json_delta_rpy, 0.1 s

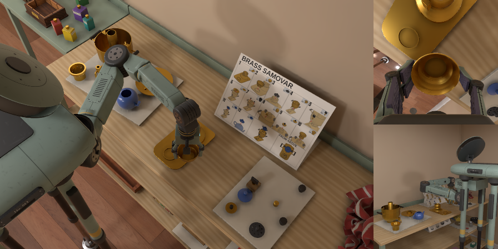R 523 -211 113, 1 -1 -100, 64 -77 1, 79. Base. Camera -11 -709 1311, 42 40 -81, 68 -74 -1

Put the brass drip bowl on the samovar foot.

{"arm": {"position": {"x": -3.1, "y": 18.1, "z": -13.4}, "rotation": {"roll": 0.1, "pitch": 0.0, "yaw": 0.9}, "grip": 0.58}}
